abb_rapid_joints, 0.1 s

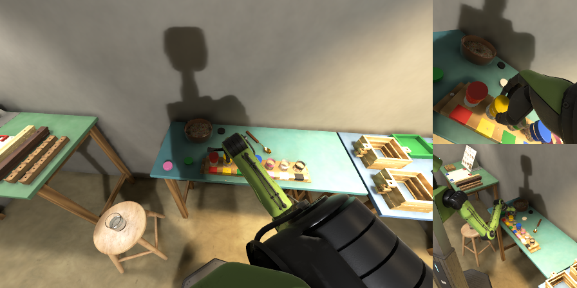R joints 6 23 113 -88 40, 489 -317 91, 1 1 -100, 81 -59 0, 38, tips 15 18 124, 24 71 125, 6 70 125, -10 43 56. Torso joints 749. Base. Head -30 49. Camera 117 -39 701, 57 -33 -75, -50 -87 0
MoveAbsJ [5.6,22.6,112.7,-88.5,40.1], vmax, fine, tool0;
g_MoveTo 37.7;
Set_thumb [14.5,17.9,124.5];
Set_index [23.9,70.9,125.4];
Set_middle [5.7,70.3,125.0];
Set_ring [-10.0,43.2,55.8];
Set_torso [749.1];
Set_base [0.0,0.0,0.0];
Set_head [-30.1,49.0];

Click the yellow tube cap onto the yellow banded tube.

MoveAbsJ [5.0,22.5,111.7,-86.7,39.9], vmax, fine, tool0;
g_MoveTo 22.3;
Set_thumb [17.5,47.9,116.5];
Set_index [21.9,54.9,121.4];
Set_middle [5.8,57.3,120.0];
Set_ring [-9.9,43.2,55.8];
Set_head [-30.0,49.0];
